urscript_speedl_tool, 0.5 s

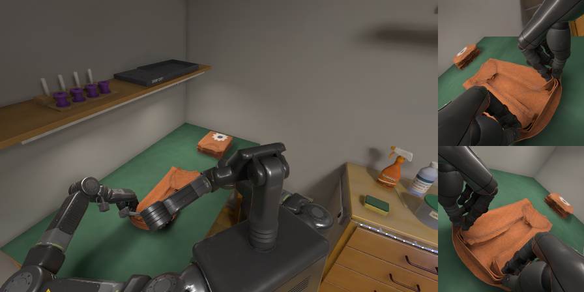R -180 726 578, -8 99 10, -2 -10 99, 0, tips 13 41 125, 22 51 126, 5 54 125, -13 47 121, -28 49 110. L -295 725 615, 13 99 2, -71 10 -70, 0, tips 15 -42 124, 22 -52 126, 6 -50 125, -12 -47 122, -28 -49 109. Base. Camera 776, 4 52 85, 100 -8 0

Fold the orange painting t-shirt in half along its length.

speedl(in_tool([0.000, 0.010, -0.019, 0.00, 0.01, 0.01]), a=5) # right
rq_move(254) # right
set_thumb([0.000, 0.000, 0.000]) # right
set_index([0.000, 0.000, 0.000]) # right
set_middle([0.000, 0.000, 0.000]) # right
set_ring([0.000, 0.000, 0.000]) # right
set_little([0.000, 0.000, 0.000]) # right
speedl(in_tool([-0.003, -0.010, -0.019, -0.02, 0.00, -0.02]), a=5) # left
rq_move(255) # left
set_thumb([0.000, 0.000, 0.000]) # left
set_index([0.000, 0.000, 0.000]) # left
set_middle([0.000, 0.000, 0.000]) # left
set_ring([0.000, 0.000, 0.000]) # left
set_little([0.000, 0.000, 0.000]) # left
set_base([0.000, 0.000, 0.000])
